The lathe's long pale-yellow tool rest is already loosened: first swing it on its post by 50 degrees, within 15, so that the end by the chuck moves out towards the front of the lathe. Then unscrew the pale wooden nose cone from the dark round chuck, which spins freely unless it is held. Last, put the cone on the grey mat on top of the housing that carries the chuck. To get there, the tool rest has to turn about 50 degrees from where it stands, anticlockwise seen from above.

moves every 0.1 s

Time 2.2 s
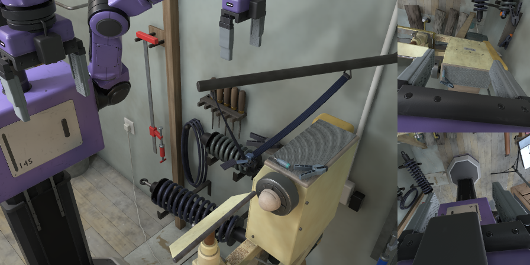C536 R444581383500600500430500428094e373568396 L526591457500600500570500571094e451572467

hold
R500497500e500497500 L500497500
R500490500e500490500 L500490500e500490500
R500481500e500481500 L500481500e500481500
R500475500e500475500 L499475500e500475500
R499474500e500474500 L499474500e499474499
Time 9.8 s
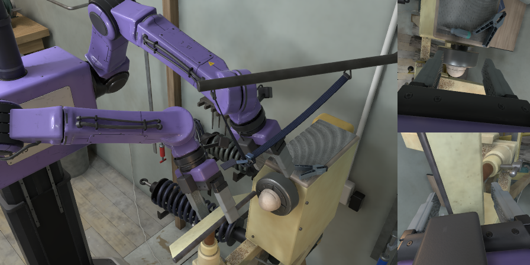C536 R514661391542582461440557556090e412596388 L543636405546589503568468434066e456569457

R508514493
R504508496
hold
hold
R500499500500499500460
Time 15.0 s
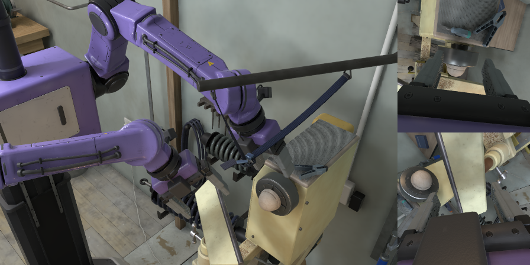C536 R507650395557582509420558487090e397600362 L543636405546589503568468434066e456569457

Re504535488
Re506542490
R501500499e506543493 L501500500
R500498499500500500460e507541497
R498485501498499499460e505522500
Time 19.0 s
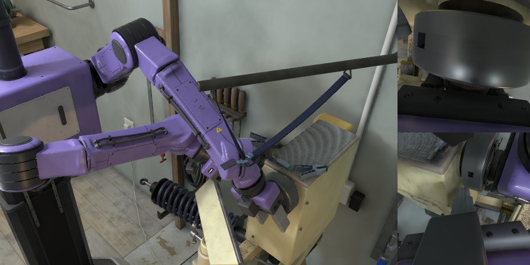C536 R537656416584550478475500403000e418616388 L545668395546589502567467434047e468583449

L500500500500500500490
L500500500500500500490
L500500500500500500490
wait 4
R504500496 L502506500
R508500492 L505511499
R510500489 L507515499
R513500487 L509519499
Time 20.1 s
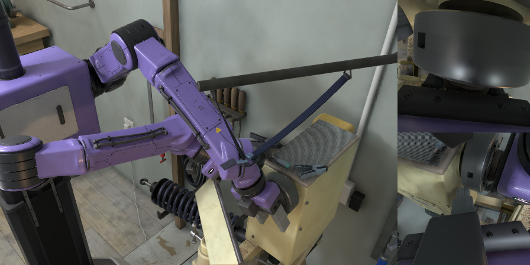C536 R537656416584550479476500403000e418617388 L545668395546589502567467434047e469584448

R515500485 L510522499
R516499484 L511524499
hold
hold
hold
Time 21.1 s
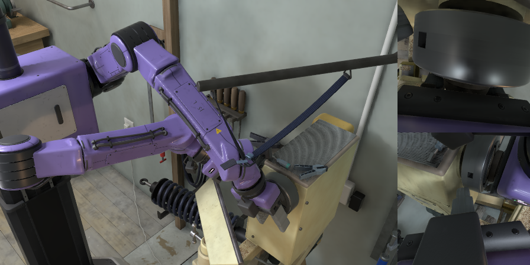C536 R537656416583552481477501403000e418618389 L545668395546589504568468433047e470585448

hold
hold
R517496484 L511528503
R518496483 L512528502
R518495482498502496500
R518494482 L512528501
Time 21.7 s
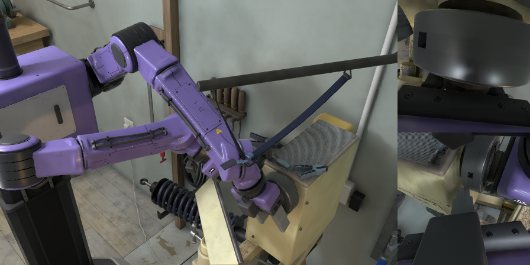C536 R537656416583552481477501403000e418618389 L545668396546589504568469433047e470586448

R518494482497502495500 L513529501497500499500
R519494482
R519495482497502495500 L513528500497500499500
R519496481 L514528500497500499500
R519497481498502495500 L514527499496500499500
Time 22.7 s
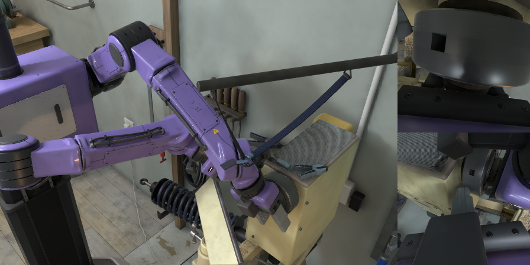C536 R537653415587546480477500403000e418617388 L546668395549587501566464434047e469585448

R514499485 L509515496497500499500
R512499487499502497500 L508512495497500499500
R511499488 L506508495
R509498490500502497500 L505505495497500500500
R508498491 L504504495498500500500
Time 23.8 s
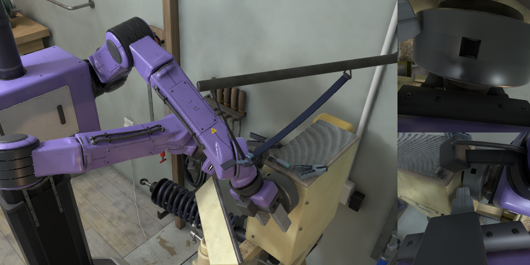C536 R538650415588541478476500403000e417615386 L546667394551586498565460436047e466583448

hold
R501501498 L500500498500500501519
R497498502 L496496499
R490493505 L493491500500500500500
R482485507 L489484501499500499491
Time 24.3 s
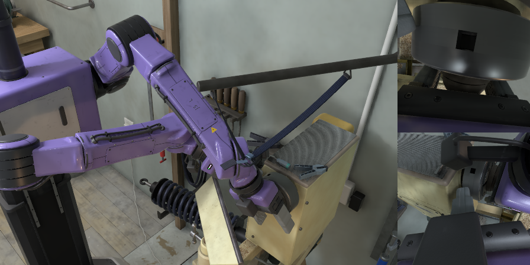C536 R537650415588542478475500403000e417613386 L545666394550586498565460436062e465581449

R469473510 L484472503497501499500
R458466510e481469477 L480463505495502501500
R448468504e475467470 L480458508492504504500
R442476496e469469465 L483457512490506508500
R438485489e464472463 L485458514489507511500
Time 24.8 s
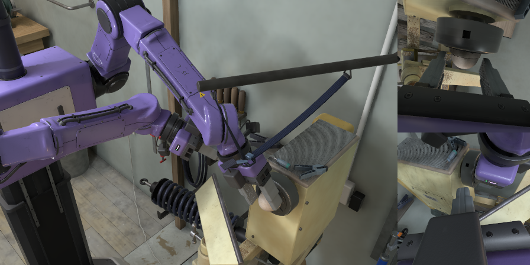C536 R517638417588541478476500403000e408601376 L538650397547587487564456437057e460570458

R435491485e460476462 L487459515488508511500
R434494483 L489466513490507510500
R435495482 L492475509491502508500
R445497484 L495487505488484510500
R459498487 L498494502483463514500
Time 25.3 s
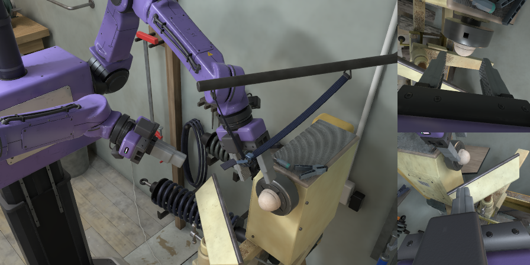C536 R492635410589541478476500403000e391592361 L534639401535590473572455446057e463562476

R476500492 L500499500479448517500
L500500500477441518500
L501500500477440519500
L501500501477439519500
L500500500477439519500
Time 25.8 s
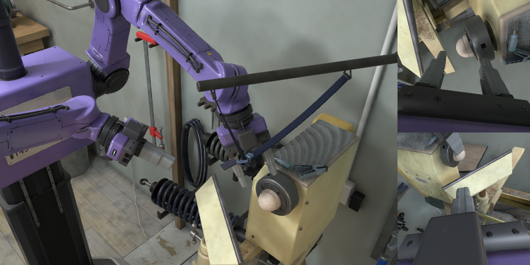C536 R488635409588541478475500403000e387591359 L534639401534590473591475533057e456562470

L500500500477439518500
L500500499477440518500
L500500500476440518500
L500500500476440518500e492503492
L500499501476439519500e496501496
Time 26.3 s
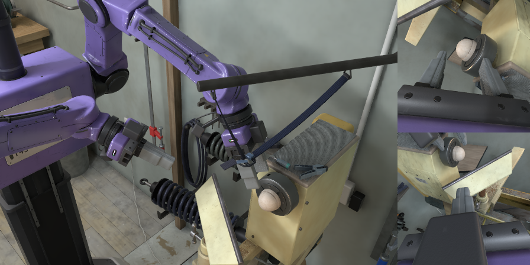C536 R488635409588542478475500403000e387591359 L534639401535590472532516593057e450564462

L500499501477439519500e500500500
L500499500477439519500e500500500
L500500500477440519500e500500500
L500501499477443517500e500500500
L502506498483459512500e504501501
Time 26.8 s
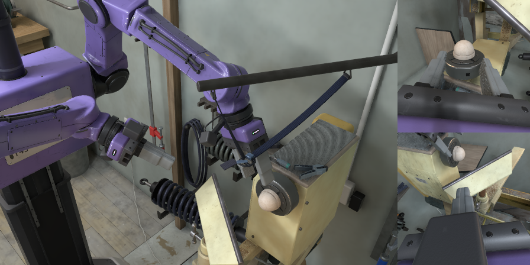C536 R488635409588542478475500403000e387591359 L534639401535590472446543572057e450564462

L504512497490477506500e507503499
L508521495e513507494
L510526492500498501500
L510524492
L507518494502501501500
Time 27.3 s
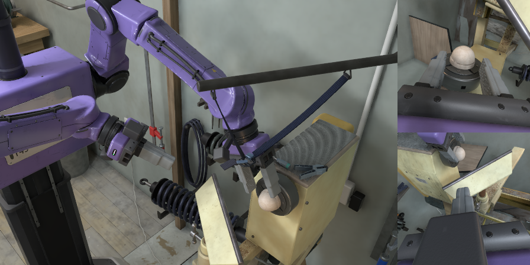C536 R488635409588542477475500403000e387591359 L537647398535590473436544563057e454567460

L504510497
L501504499501500501500
hold
hold
hold
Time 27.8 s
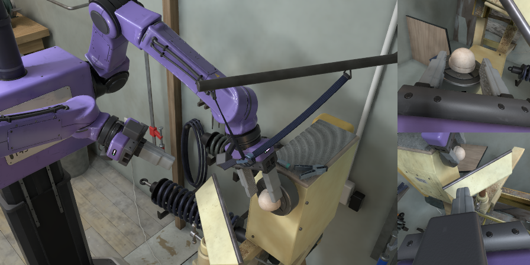C536 R488635409588541478475500403000e387591359 L538649398534590474435542563057e456568458

L505506494
L510512490
L511518489
L510520491
L508519492500500499500
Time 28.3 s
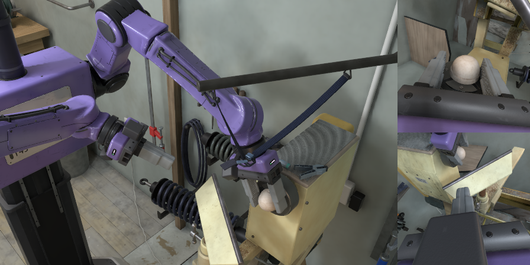C536 R487635409588541477475500403000e387591359 L541655395533591474435542564058e460572455

L507518494
L502516498
L497511503
L494502506
L492492509
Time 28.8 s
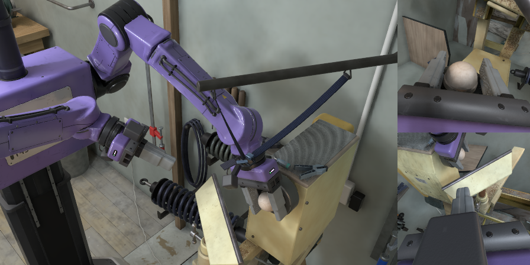C536 R488636408588542478475500403000e387591359 L541659395534590474436542564058e461574454

L490485510
L490481509
L497483503
R499499501 L504488495
L509498491
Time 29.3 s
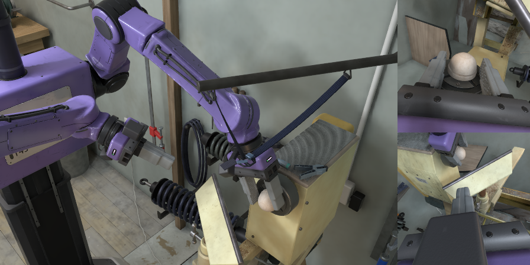C536 R488635409588541478475500403000e387591359 L540653396534590474436542564057e458571456

L509509491
L508516493
L507518494
R501501500 L502516499
L498511503
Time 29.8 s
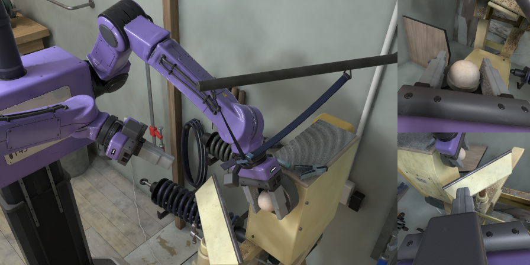C536 R487635409588541477475500403000e387591359 L541659394534591475435542564057e461574454

L494502507
L492492508
L490485509
R498498501 L490482509
L496483503
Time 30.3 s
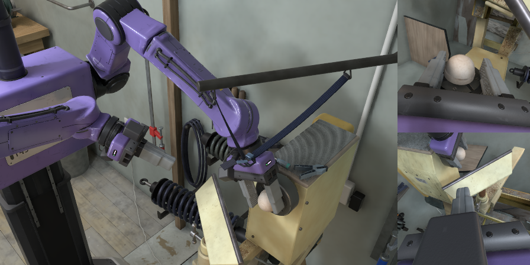C536 R488635409588542478475500403000e387591359 L539655397534590474436543564058e458571456

R499499500 L504488495
L509498491
L509508491
L508516493
R501500500 L507518494
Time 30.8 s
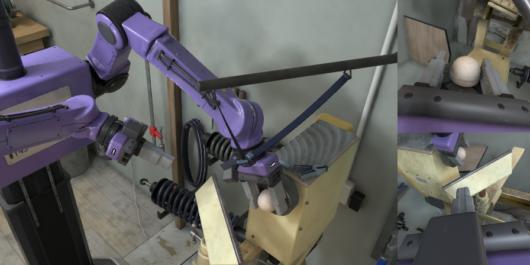C536 R487635409588541478475500403000e387591359 L541656395533591475435542564058e460573454

L502516499
L498511503
L494502507
L492492508
L490485509
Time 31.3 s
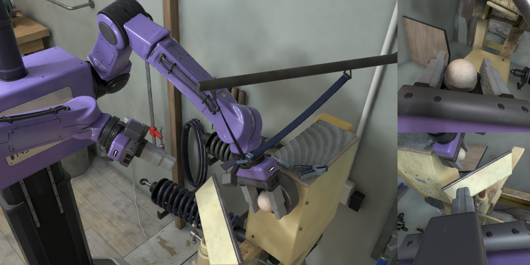C536 R488635408588542478475500403000e387591359 L540658395534590474436542564058e460573455

R497499502 L490482509
L497483503
L505488495
R500500500 L509498491
L509509491
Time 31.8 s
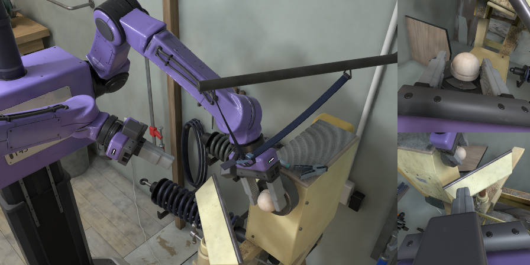C536 R487635409588541478475500403000e387591359 L540654396534591475435542564058e459572456

L507516493
L507518494
L502516498
L497511503
L494502507
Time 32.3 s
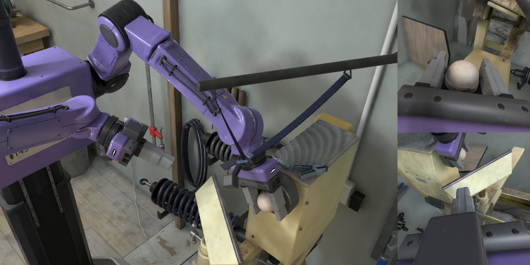C536 R488635409588542477475500403000e387591359 L541660395534591474435542564058e461574454

L492492509
L490485509
L490482510
L492486508
hold
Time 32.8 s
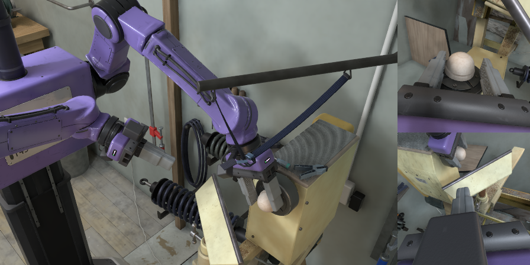C536 R488635409588542478475500403000e387591359 L539654397534590474436543564059e458570456

hold
hold
hold
L502497497
L505495491
L507499489
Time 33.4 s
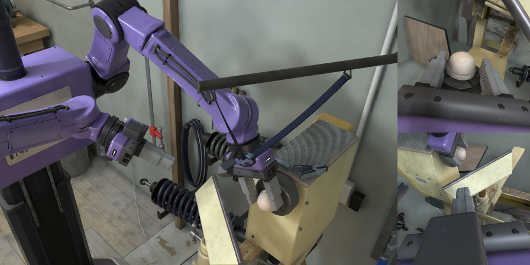C536 R488635409588541478475500403000e387591359 L539653396534590474436543564057e458571456

L507508490
L506515492
L506517493
L501515498
L497511503
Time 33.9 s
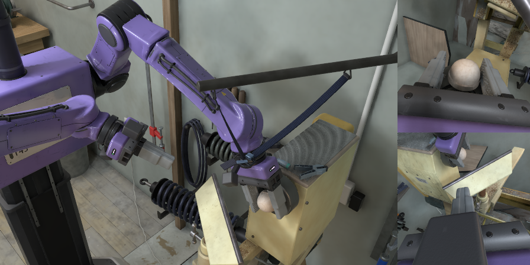C536 R487635409588541477475500403000e387591359 L541658394534591475435542564058e461574453

L493502506
L492493508
L491486509
L491483508
L498484502
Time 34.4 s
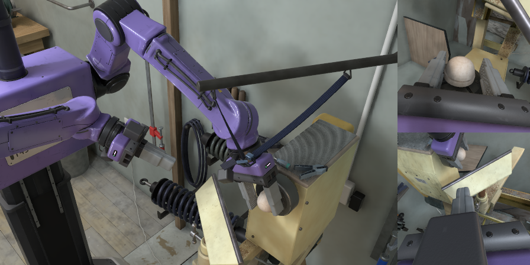C536 R488635409588542478475500403000e387591359 L539656396534590474436543564058e458571456

L505488495
L509498492
L509508492
L507515493
L506517494
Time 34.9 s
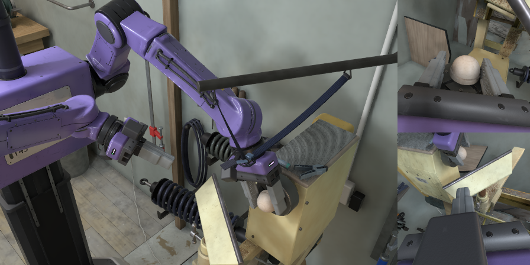C536 R487635409588541478475500403000e387591359 L540655394534591475435542564058e460573454

L502515498
L497511503
L494502507
L492493508
L491486509
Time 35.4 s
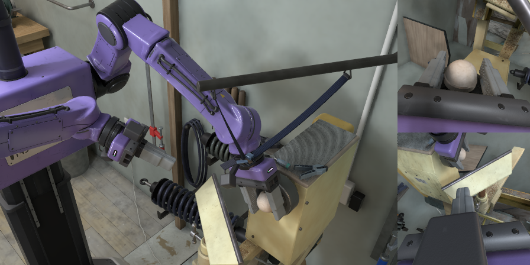C536 R488636408588542478475500403000e387591359 L540658395534590474436542564058e460573454

L491483508
L498484502
L505488495
L509498492
L508508492
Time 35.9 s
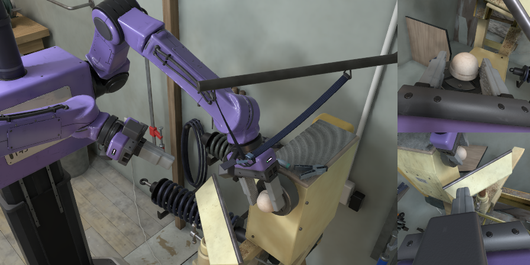C536 R487635409588541478475500403000e387591359 L539653395534591474436542564058e459572455

L507515493
L506517494
L502515498
L497511503
L494502506
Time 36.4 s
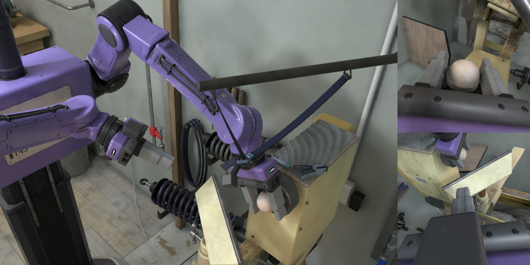C536 R488635409588541477475500403000e387591359 L541659394534591474435542564057e461574454

L492493508
L491486509
L490484509
L493488507
hold
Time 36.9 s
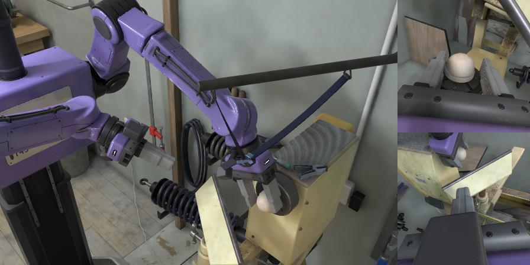C536 R488635409588542478475500403000e387591359 L538655396534590474436543564059e457570456

L497498503
hold
hold
hold
hold
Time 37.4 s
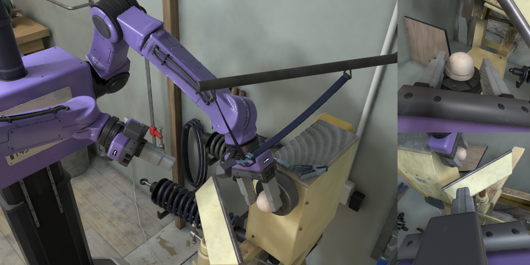C536 R488635409588542478475500403000e387591359 L538654396534590474436543564058e457570456

hold
L499498500
L501497497501500501500
L501499496506500506500
L501503496511500511500
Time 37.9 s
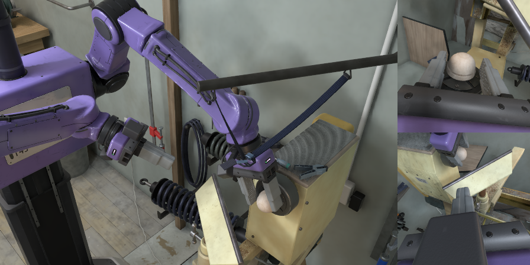C536 R487635409588541478475500403000e387591359 L538653396531592477434538565057e458571456

L501507498515500515500
L502508499516500516500
L502505501511500511500
L501502501506500506500
hold
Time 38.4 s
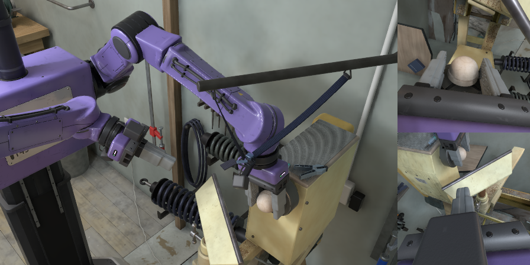C536 R488635409588542478475500403000e387591359 L539656395515599492430516569057e467580451

L498499501501500501460
L499499500500500500460
L500500500500500500490
L500500500500500500490
L500500500499500499490
L500500499495500495500
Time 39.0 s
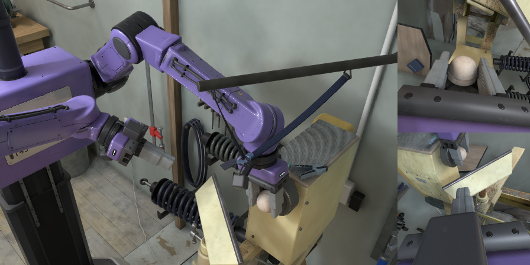C536 R488635409588542478475500403000e387591359 L538656395515599493430516569049e468580451

L501500498490500490500
L501500498487500487500
L501499498485500486500
L501499498485500485500
L501499497485500485500
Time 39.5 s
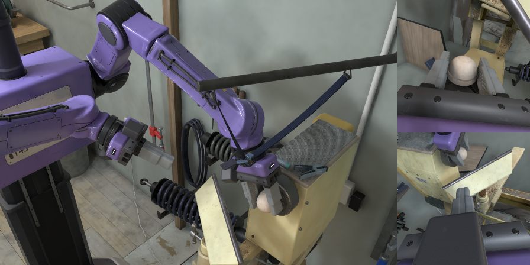C536 R487635409588541478475500403000e387591359 L539655395532591475435540565049e460573455

L500499497485500485500
L500498497486500485500
L500499498490500489500
hold
hold
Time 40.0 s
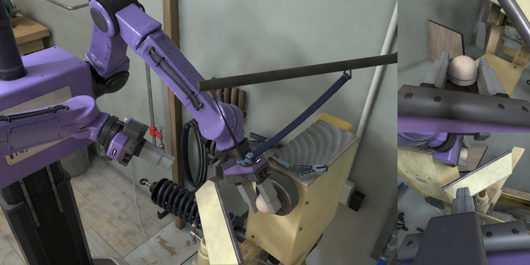C536 R488635409588542478475500403000e387591359 L539655394547579461444561556049e456568459

hold
hold
L498500498500500501500
L496500496501500502500
L491500493504500505500
L488499491507500507500
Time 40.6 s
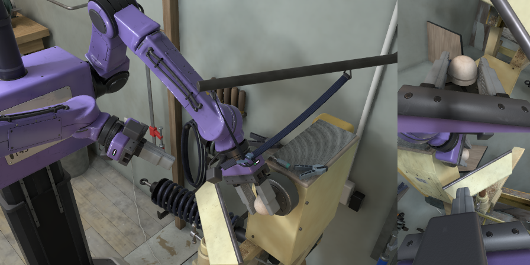C536 R488635409588542478475500403000e387591359 L537655392545581462442559557049e456568458

L486491491507500510500
L486480494505500512500
L486462501499501512500
L488448507493501511500
L490443512488501511500
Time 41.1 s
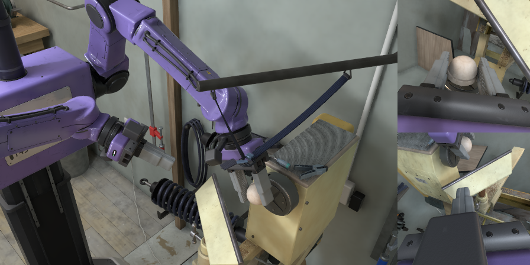C536 R488635409588542478475500403000e387591359 L532643391532587463435549558049e454566460

L494446514485500511500
L503460516483500512500
L512474518482499512500
L519486519481498513500
L522490521480497513500
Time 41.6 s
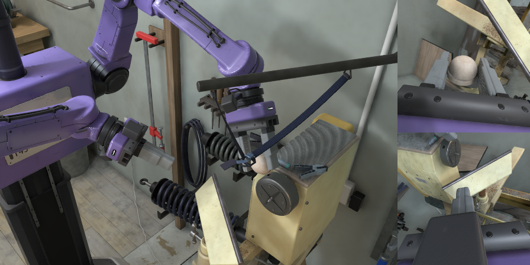C536 R488635409588541478475500403000e387591359 L535629398518579442425550545049e462560480

L523491521480497513500
L523491522480497513500
L523491522480497513500
L523491522480497513500
L523491522480497513500
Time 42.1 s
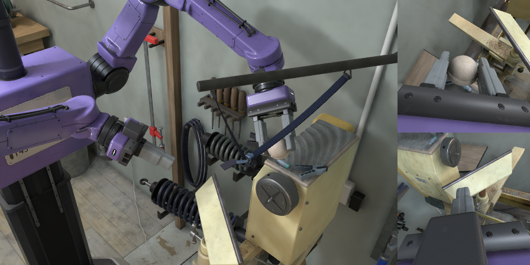C536 R488635409588541478475500403000e387591359 L544625408508562422415545527049e476565499

L524491522480496513500
L524492522480494512500
L525494522481492511500
L525496522483489510500
L526499522484486509500
